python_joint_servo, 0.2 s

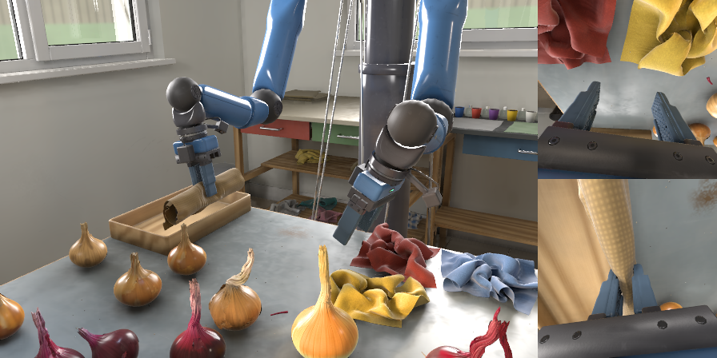R joints -3 20 91 12 -110 2, 544 -148 97, -2 19 -98, -9 98 19, 18. L joints 13 20 87 26 -109 -98, 550 231 95, 4 -42 -91, 100 -4 6, 70. Torso joints 656. Base. Camera 1262 589 452, -75 -58 -31, -60 80 -3
right.servo_j([-0.055, 0.344, 1.583, 0.204, -1.925, 0.033])
right.gripper.move(0.018)
left.servo_j([0.233, 0.352, 1.511, 0.456, -1.895, -1.716])
left.gripper.move(0.070)
torso.move(0.656)
base.move(0.000, 0.000, 0.000)

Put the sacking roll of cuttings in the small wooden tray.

right.servo_j([-0.005, 0.344, 1.570, 0.249, -1.917, 0.024])
right.gripper.move(0.012)
